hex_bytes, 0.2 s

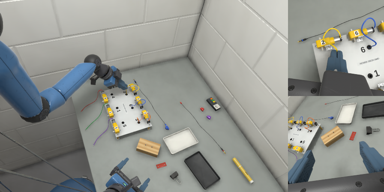R 33 821 283, 44 55 71, 76 20 -62, 94. L -30 887 735, 62 78 8, -4 14 -99, 0. Base. Camera 983, 6 79 61, 100 -8 0

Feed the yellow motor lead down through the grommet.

8008008008008008000007E881782281E7DB81EFFF800800800
